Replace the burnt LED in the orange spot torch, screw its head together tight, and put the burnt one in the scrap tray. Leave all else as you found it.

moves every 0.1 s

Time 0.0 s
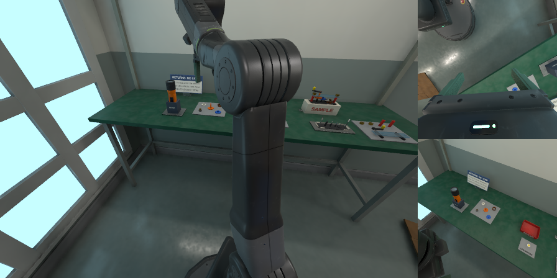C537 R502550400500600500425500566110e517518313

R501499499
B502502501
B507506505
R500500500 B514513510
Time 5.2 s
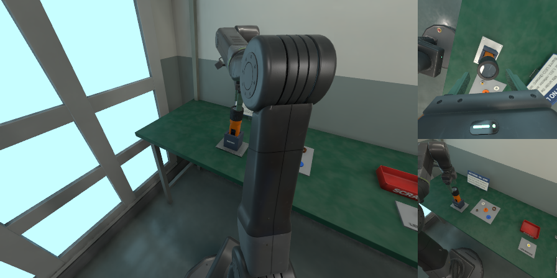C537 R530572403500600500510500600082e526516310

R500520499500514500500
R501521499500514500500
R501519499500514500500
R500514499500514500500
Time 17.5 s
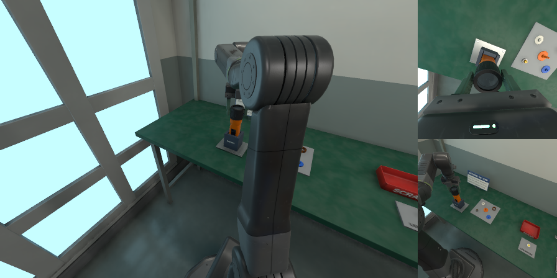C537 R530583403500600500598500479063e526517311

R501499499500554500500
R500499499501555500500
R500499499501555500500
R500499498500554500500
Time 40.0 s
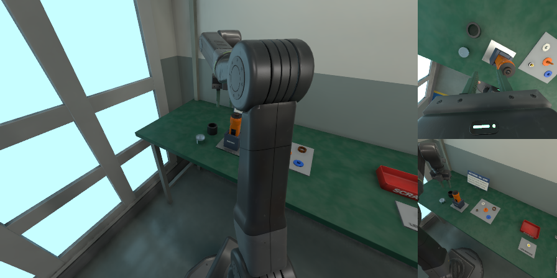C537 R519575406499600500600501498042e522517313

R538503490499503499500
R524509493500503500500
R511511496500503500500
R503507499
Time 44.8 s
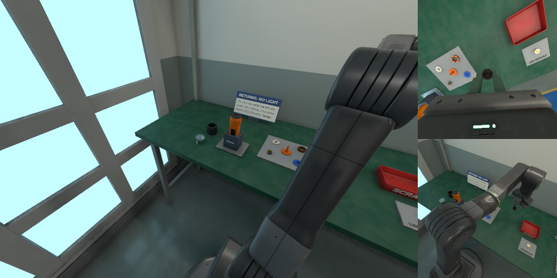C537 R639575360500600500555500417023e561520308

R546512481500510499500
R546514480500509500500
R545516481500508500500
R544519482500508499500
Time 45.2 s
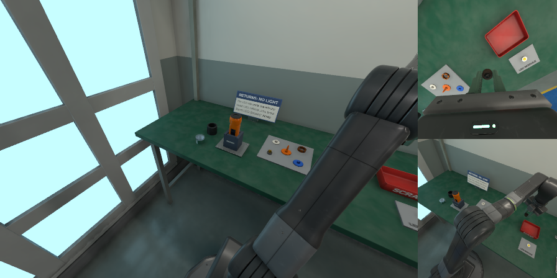C537 R660582351499600500543501410023e575527311

R542522482500507499500
R540526483500507499500
R537532485500506499500
R531537487500505500500
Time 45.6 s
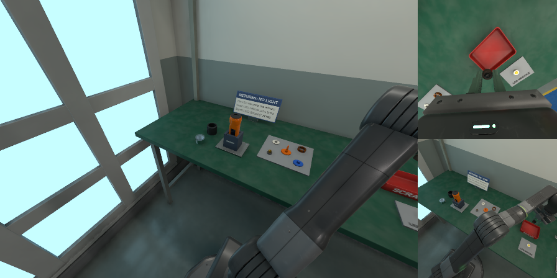C537 R678596344500600500534500406023e589536312

R522540490500504500500
R514540494500503499500
R506531497500505499500
R501519499500507499500
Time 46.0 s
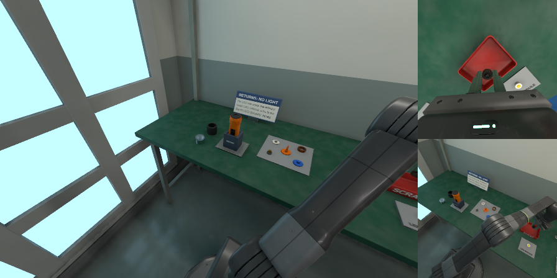C537 R683611342500600500527500404023e596542312

R499508500
R499502500500501500500
hold
hold
hold
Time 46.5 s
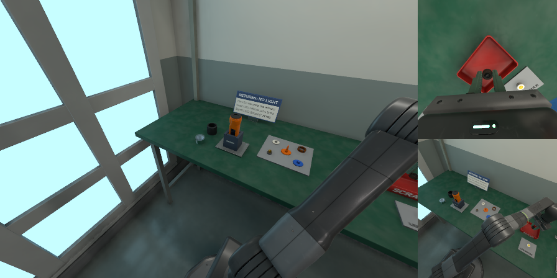C537 R684613342500600500525500403023e596542313

hold
R497498501
hold
hold
hold
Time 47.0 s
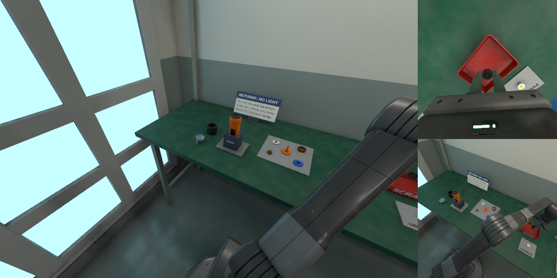C537 R683613342500600500525500403023e596542313

R499509500
R498520500
R498525500
R499524499
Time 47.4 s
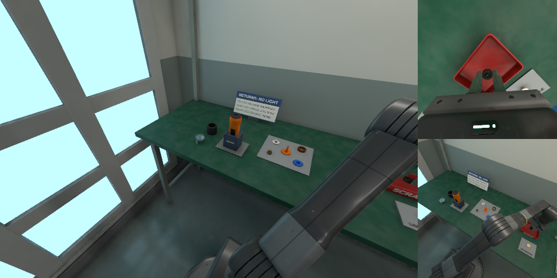C537 R683620342500600500525500403023e597543313

R499518499
R499510500500500500517
R499504500
R499501500
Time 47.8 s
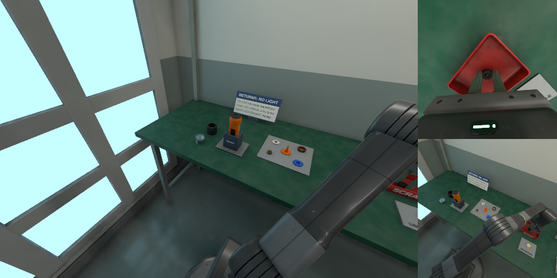C537 R683626342499600500525500403026e598544314

hold
hold
hold
R499495500500508499500
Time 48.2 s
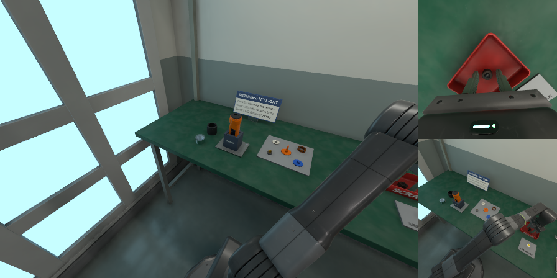C537 R683626342500600500523500403040e598544314

R499490500500516499500
R499486500500518500500
R499483499500518500500
R498483499500519500500
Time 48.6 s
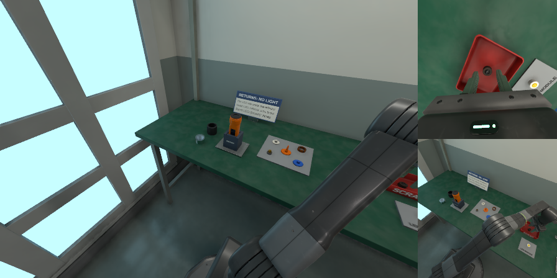C537 R683620342500600500495500400040e597543313

R498485498500519500504
R496489494500518500500
R495491489500518500500
R492493483500518500500
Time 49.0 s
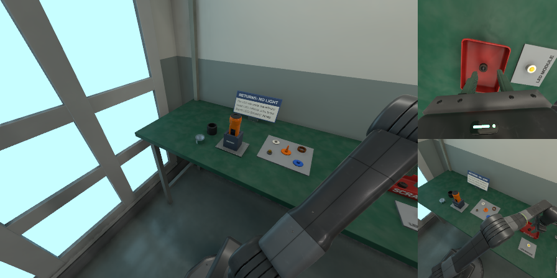C537 R682616338500600500467500405044e595540311

R490496479500518500500
R489498476500518500500
R489499474500518500500
R488500474500518500500
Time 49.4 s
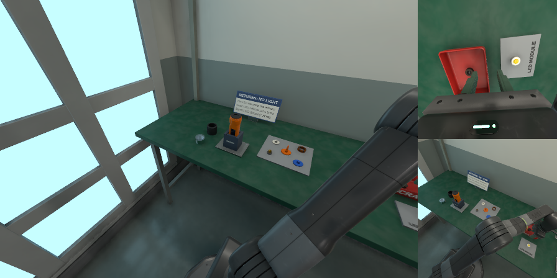C537 R677615328500600500442500418044e591535306

R488500474500518500500
R489500474500518500500
R489502474499518500500
R489503477499518500500
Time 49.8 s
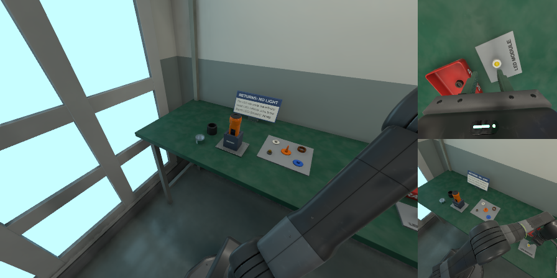C537 R673616317500600500422500437044e586530300

R490504481500518500500
R493505485500518500500
R495506489500518500500
R497506494500518500500
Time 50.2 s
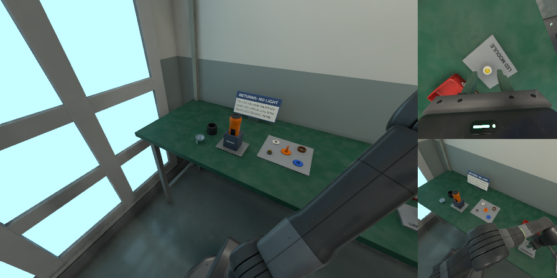C537 R670619311500600500408500462044e584528297

R498505498500516500500
R498503500500510500500
hold
hold
hold
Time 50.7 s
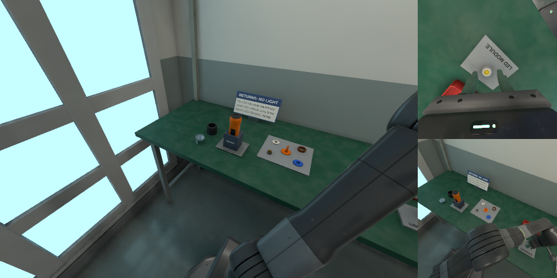C537 R670620311500600500404500473044e584528297

R499503501
R499506502
R499504501
R499501500
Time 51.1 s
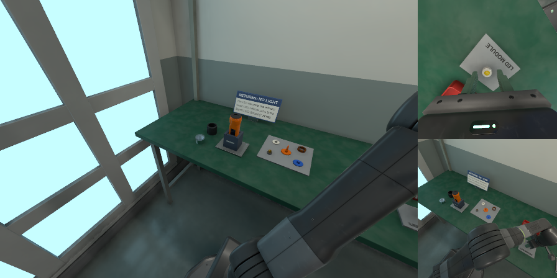C537 R670622311500600500404500473044e585528297

hold
hold
R499505500
R499510500500500500475
R499508500
